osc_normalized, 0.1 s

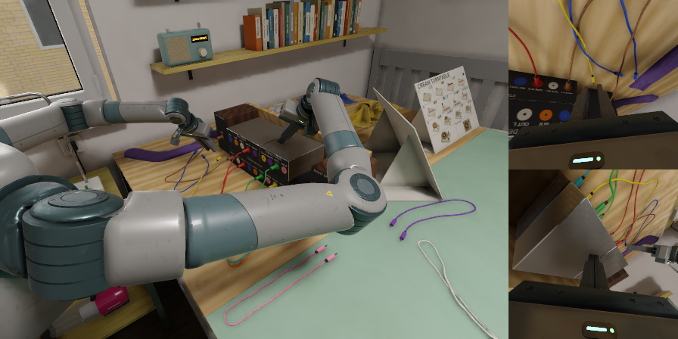R 759 -279 178, 35 56 -75, -29 82 49, 0. L 792 40 83, 57 -4 -82, 6 100 0, 21. Base. Camera -64 -543 595, 77 35 -53, 38 -92 -7

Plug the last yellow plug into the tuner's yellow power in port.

[0.000, 0.000, 0.000, 0.000, 0.000, 0.000, 0.90, 0.034, -0.003, -0.056, 0.000, 0.000, 0.000, 0.68, 0.000, 0.000, 0.000]
